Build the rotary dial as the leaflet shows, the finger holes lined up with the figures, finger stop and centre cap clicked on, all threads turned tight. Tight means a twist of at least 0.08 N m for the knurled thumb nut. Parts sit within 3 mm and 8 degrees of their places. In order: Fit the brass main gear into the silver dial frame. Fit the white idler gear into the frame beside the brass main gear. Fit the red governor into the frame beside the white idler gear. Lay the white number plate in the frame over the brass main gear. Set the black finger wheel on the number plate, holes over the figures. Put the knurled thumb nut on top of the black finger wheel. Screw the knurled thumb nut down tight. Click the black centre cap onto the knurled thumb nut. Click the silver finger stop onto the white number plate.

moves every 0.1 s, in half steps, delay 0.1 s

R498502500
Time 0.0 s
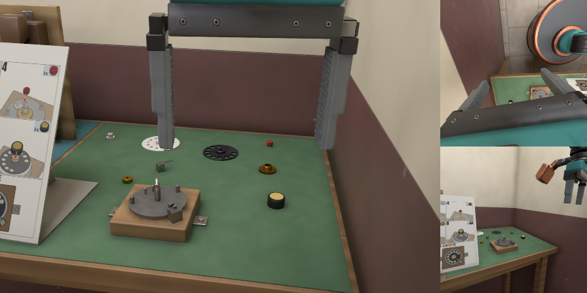C525 R503533323500600500400500496110

E498509
E493532
E486565
R500500498 E478599
E472626
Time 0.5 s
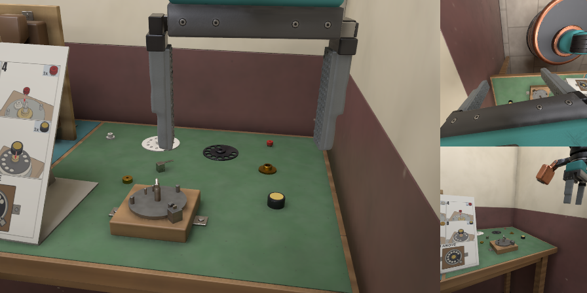C525 R502533323500600500400500496110

E468641
E468642
E471629
E478602
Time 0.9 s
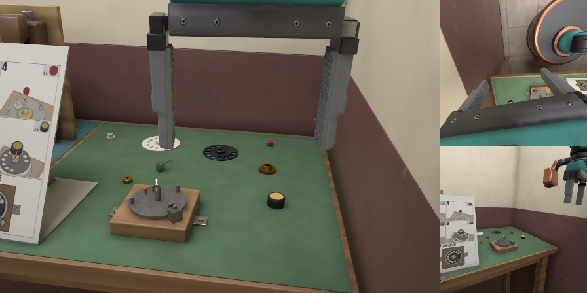C525 R503533323500600500400500496110

E486566
hold
hold
hold
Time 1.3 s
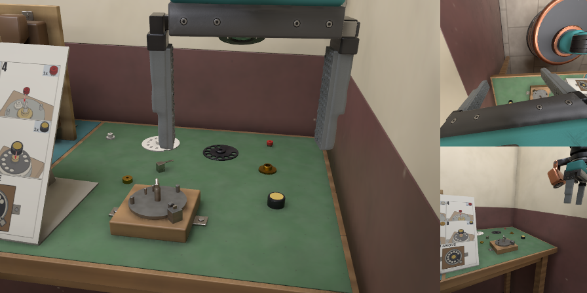C525 R503533323500600500400500496110

hold
hold
hold
R500508512
R503514528
